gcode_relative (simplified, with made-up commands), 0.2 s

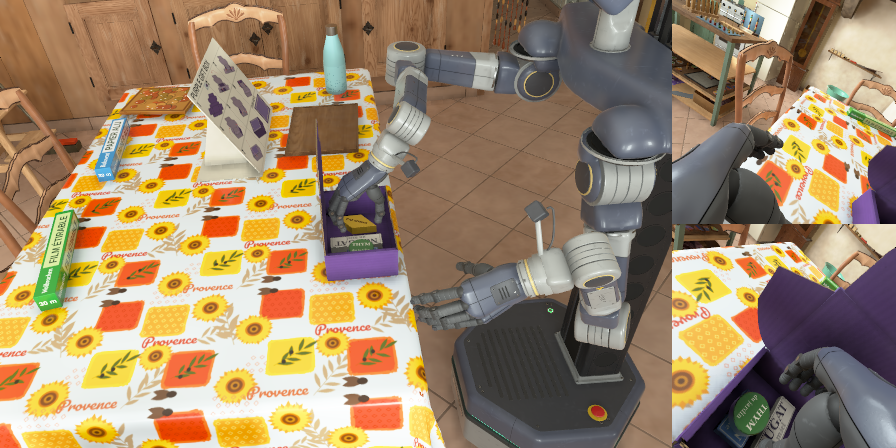R 517 60 871, 0 0 -100, 98 18 0, 63, tips 15 8 124, 21 86 125, 4 86 125, -13 86 122, -27 88 109. L 394 322 929, 57 -65 -50, -75 -66 0, 96, tips 15 12 123, 21 -106 124, 4 -106 125, -12 -107 122, -28 -105 102. Base. Camera 539 967 1593, 3 -78 -62, -100 3 -8

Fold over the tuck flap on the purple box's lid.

T1 G91 G1 X-1.3 Y-4.0 Z12.6 A0.3 B-2.0 C-0.5 S60.7
T1 M100 (thumb) 0.0 2.5 0.0
T1 M100 (index) 0.0 -2.8 0.1
T1 M100 (middle) 0.0 -2.1 0.0
T1 M100 (ring) -0.2 -1.3 0.0
T1 M100 (little) 0.1 -2.9 -0.2
T2 G91 G1 X3.2 Y-2.9 Z0.0 A2.4 B-1.1 C-3.5 S96.0
T2 M100 (thumb) 0.0 -4.7 1.1
T2 M100 (index) 0.0 2.0 0.5
T2 M100 (middle) 0.0 2.0 0.0
T2 M100 (ring) 0.1 1.3 0.0
T2 M100 (little) -0.1 0.9 1.1
